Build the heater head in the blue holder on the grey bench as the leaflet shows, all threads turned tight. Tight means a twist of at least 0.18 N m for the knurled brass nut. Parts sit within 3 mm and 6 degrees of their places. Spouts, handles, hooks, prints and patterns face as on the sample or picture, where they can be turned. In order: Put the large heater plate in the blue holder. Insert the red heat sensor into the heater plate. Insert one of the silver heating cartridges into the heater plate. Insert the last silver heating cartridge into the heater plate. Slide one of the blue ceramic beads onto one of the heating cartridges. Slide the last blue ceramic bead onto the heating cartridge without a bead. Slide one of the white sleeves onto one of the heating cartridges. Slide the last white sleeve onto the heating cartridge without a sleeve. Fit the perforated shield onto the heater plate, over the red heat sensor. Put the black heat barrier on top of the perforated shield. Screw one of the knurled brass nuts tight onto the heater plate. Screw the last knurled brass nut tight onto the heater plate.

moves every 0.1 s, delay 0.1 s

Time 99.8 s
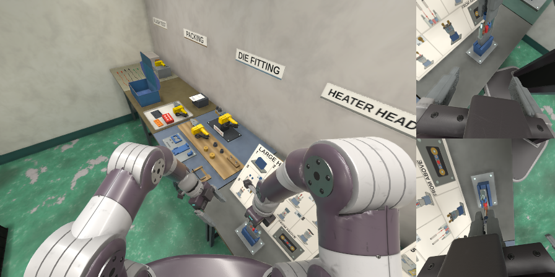C543 R542668311500600501417500444010e545547282 L510671323563572470456500410094e464571304

R499514499
R500515500
R500516500
R500513499
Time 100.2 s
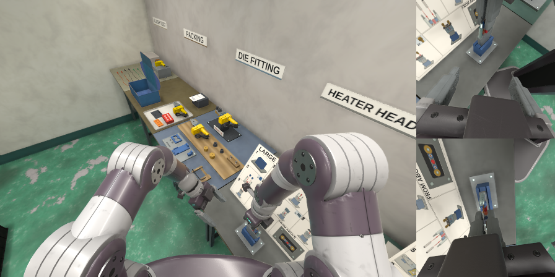C543 R542676312500600500417500444010e544552290 L510671323563572470456500410094e464571304

R499508499
R499503499
hold
hold
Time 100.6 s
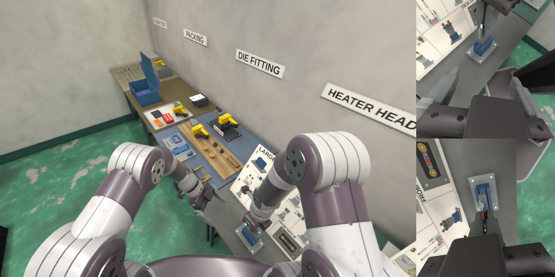C543 R542678311500600501417500444010e544554292 L510671323563572470456500410094e464571304

hold
hold
R500500499500500500510
R500500499500500500508
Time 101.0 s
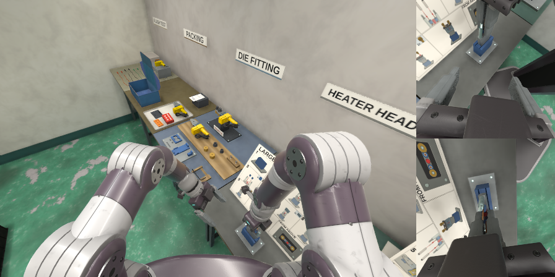C543 R542678311500600501417500444010e544554292 L510671323563572470456500410094e464571304

hold
hold
R500498499
R500494499
R500488499
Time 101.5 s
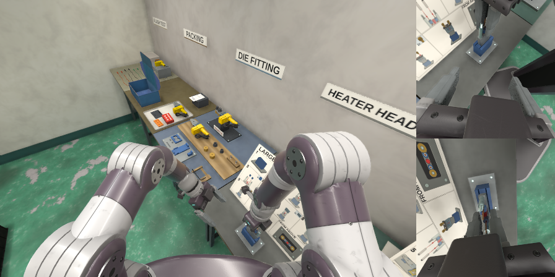C543 R542678311500600501417500444018e544553291 L510671323563572470456500410094e464571304

R500480499
R501473499
R507469502
R516467507500500499503e508483478 Le500500499
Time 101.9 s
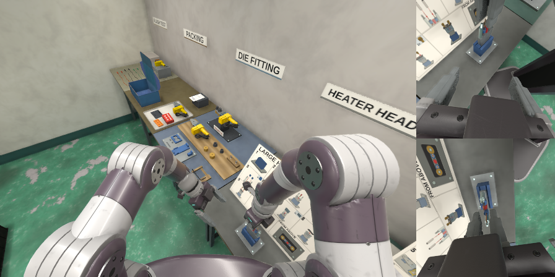C543 R543668312500600501417500444018e545546280 L510671323563572470456500410094e464571304

R526467512499499499500
R533468515
R538469517
R539471518500499499500
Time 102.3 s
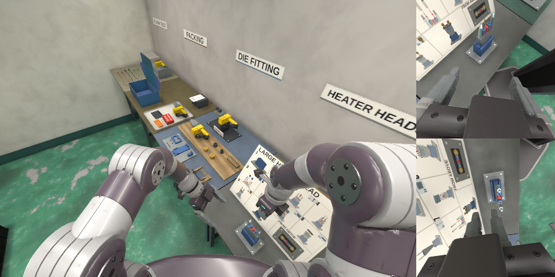C543 R555655317499600501418500443021e549542274 L510672323563572470456500410094e464573304

R540472519501499498500
R541472519502499498503
R542473520503499497500
R541474520505499496500
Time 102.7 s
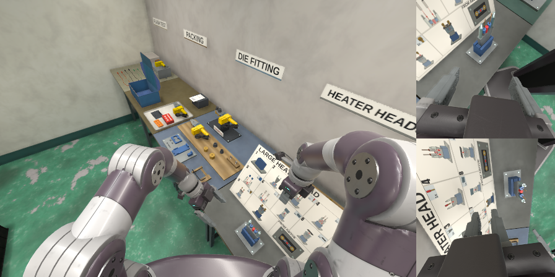C543 R573642326500600503419502442024e553541274 L510672323563572470456500410094e464572304

R542476521506499495500
R543479521505499495503
R545487522504499496500
R546497522503499497500
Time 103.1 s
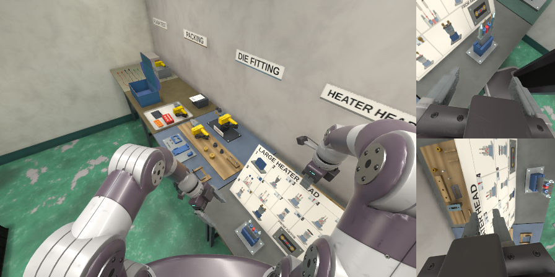C543 R592633336506599511420511441027e559542278 L510672323563572470456501410094e464572304

R545510521501499497500
R540523518499499498500
R533534515498499500500
R526541512497499501504
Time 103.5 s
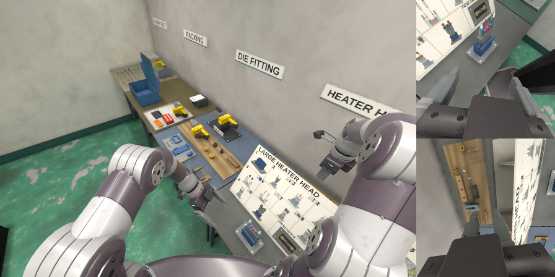C543 R610640344507599511421512440027e571550291 L510672323563572470456500410094e464572303

R520545508496499502500
R516547506496499502500
R514548506496499502500
R514549505496499502500
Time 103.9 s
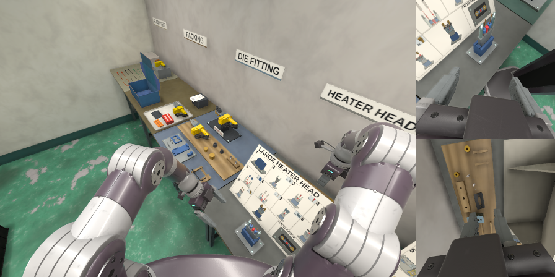C543 R619660348503600504422505438031e582564303 L510672323563572470456500410094e463572303

R514550505498499502500
R514549506499499501500
R513546506
R512543505500499499500
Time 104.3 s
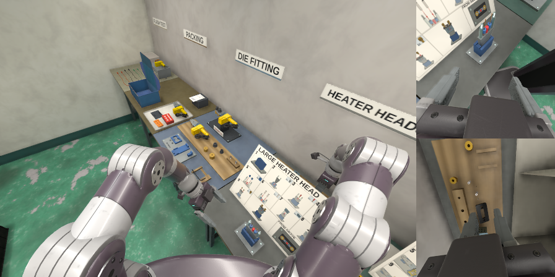C543 R625681351499600499422499437031e591581311 L510672323563572470456500410094e463572303

R509532503
R505520502501499499500
R502509501
hold
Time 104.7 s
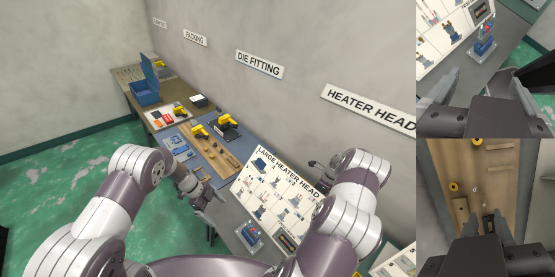C543 R629694352500600499423500436031e594590313 L510672323563572470456500410094e463572303

hold
R499504499500500500496
R500509498500500500492
R500511498
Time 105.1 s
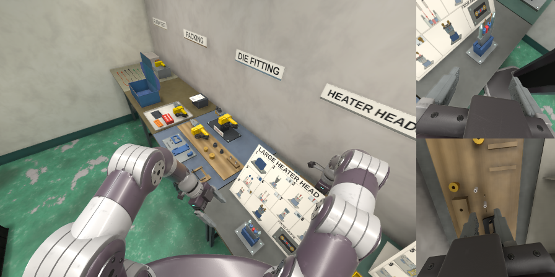C543 R629695352500600500423500436028e595591313 L510672323563572470456500410094e463572303

R499512498501500500497
R499511499
R499508499
R499504499
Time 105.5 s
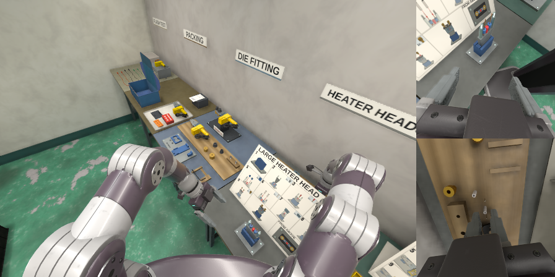C543 R629700352500600500423500436020e596595314 L510672323563572470456500410094e463572303

hold
hold
R499498499500500500486
hold
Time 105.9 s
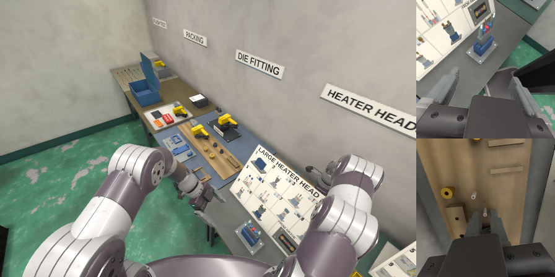C543 R629702352500600500423500436020e596596314 L510672323563572470456500410094e463572303

hold
hold
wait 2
R499492499
R499484499
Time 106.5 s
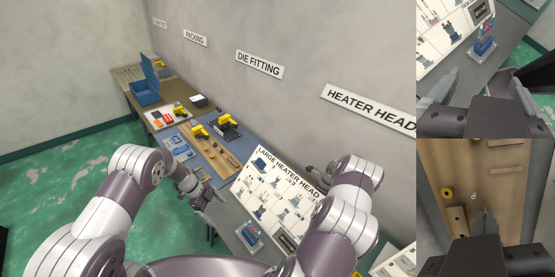C543 R629702352500600500423500436005e596595314 L510672323563572470456500410094e463572303

R499475499
R497468498
R493459496
R488452493500501500500
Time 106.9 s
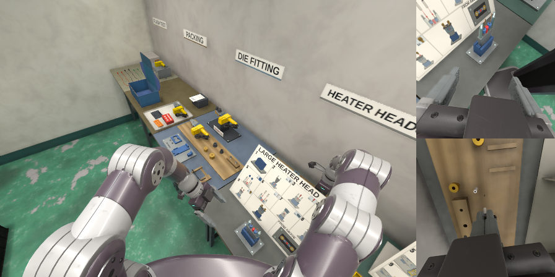C543 R628690351500600501423500436005e593584311 L510672323563572470456500410094e463572303

R484449491500502500500
R483450491501501499500
R483449491502501498500
R483449491503501498500
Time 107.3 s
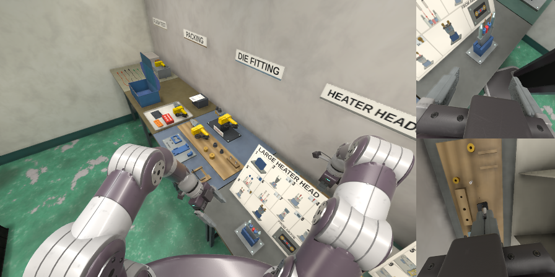C543 R622668349502600503422504437005e584566303 L510672323562572470456500410094e463572303

R483449491504501498500
R481450491504501498500
R477452489504501498500
R472457486503501499500
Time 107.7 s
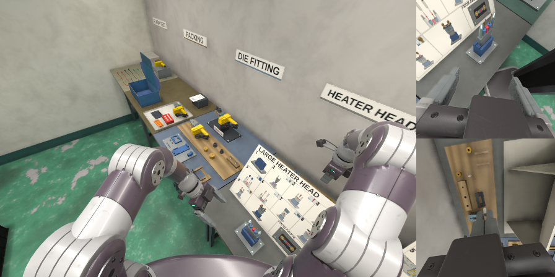C543 R615646345507599509422511439005e572551291 L510672323562572470456500410094e464572303

R465465482502502500500
R459474479
R455487476499501502500
R453499474498501503500
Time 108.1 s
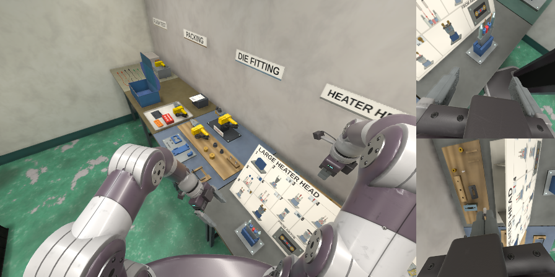C543 R599632337508599512421514441005e559542278 L510672323562572470456500410094e464572304

R453509474496501504500
R453517475495501505500
R454522476494501505500
R456524476495501504500
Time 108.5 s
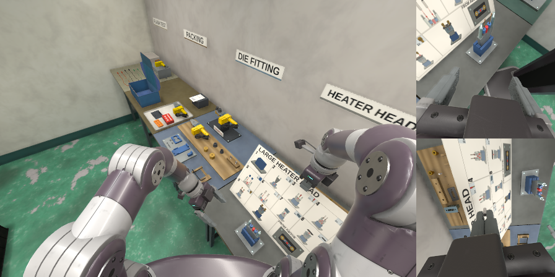C543 R579638327503600507419506442005e552541271 L510672323563572470456500410094e464572304

R457525476497501503500
R457526477498501503500
R458527477
R460528479500501502500
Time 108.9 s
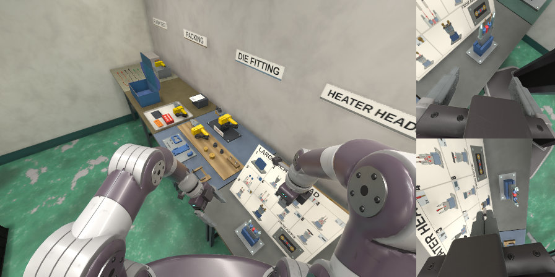C543 R560649317500600502418501443005e549542269 L510672323563572470456500410094e464572304

R463529481
R468528484500501501500
R479523489
R490516494
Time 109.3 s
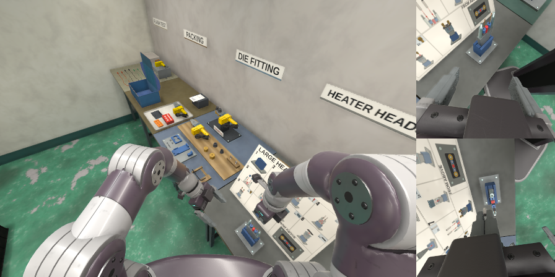C543 R546661310500600501417501444005e546544274 L510672323563572470456500410094e464572304

R496508498
R498502499500501501500
hold
R500499499
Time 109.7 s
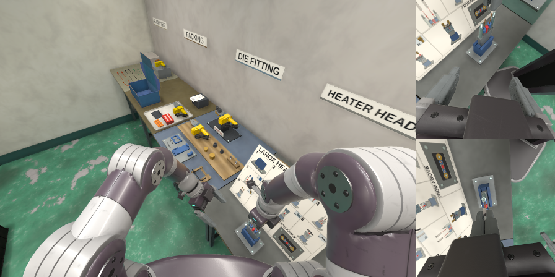C543 R544665309499600501417500445005e546545276 L510672323563572470456500410094e464572304

R500500499
R499502500500499499500
R499504501
R499506501e499502510
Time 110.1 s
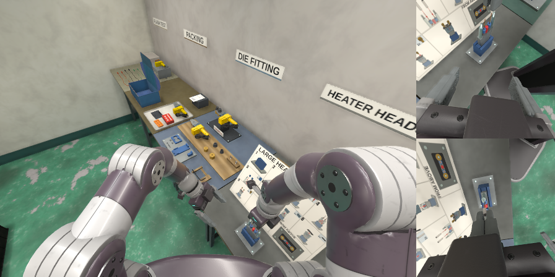C543 R544665309499600501417500444005e546546277 L510672323563572470456500410094e464572304

R499507500501500500500e499501513
R500511499
R500515499
R500513499
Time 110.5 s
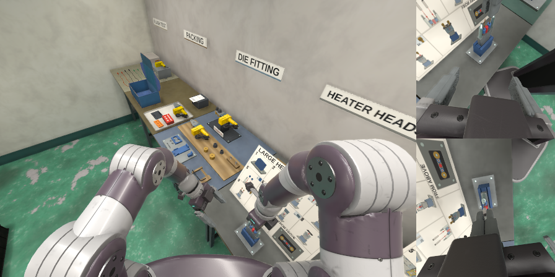C543 R544671309500600502417501444005e545549284 L510673323563572470456500410094e464573304

R499508499 L500499499
R499504499
R500501499
hold
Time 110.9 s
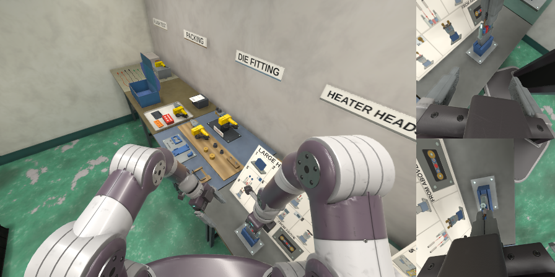C543 R544675309500600502417501444005e545551287 L510673323563572470456500410094e464573304

hold
R500499499500500500510
R500499499500500500508
R499498499
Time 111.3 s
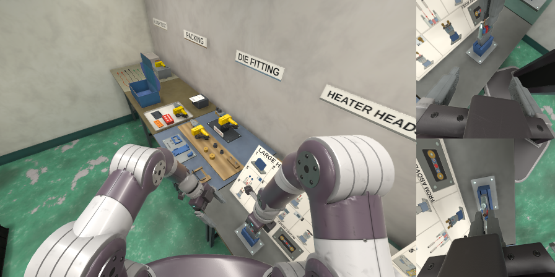C543 R544675309500600502417501444015e545551287 L510673323563572470456500410094e464573304

R499493499
R501485500
R509476502
R518469505500500500503
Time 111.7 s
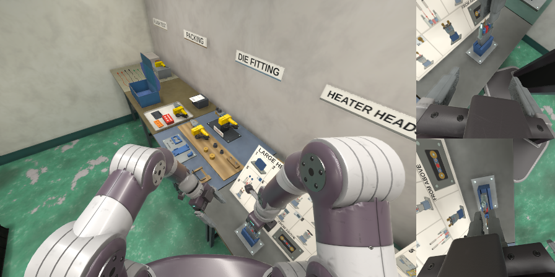C543 R545670310500600502417501444013e546547280 L510673323563572470456500410094e464573304

R529467510
R538467513499500499500
R541470515
R543471516499501499503
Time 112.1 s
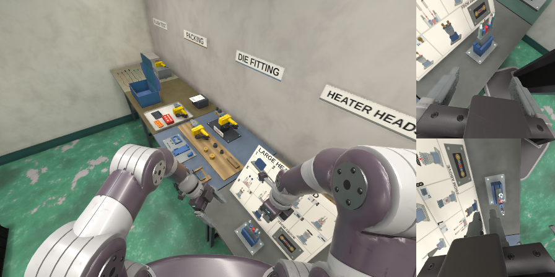C543 R558656315499600502417500444016e550542272 L510673323563572470456501410094e464573304

R544473516
R545473516501500498500
R546474517502500497500
R546474517503500496504
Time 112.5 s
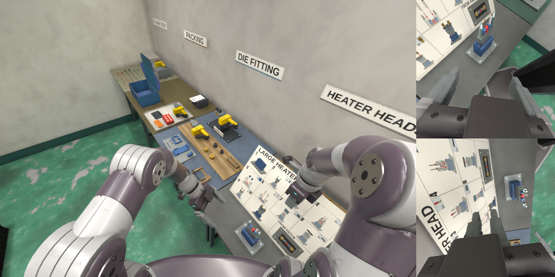C543 R577644322499600503417501445019e554541273 L510673323563572470456500410094e464573304

R546476517504500495500
R547479518505500495500
R548485518504501495500
R550493519503501495504
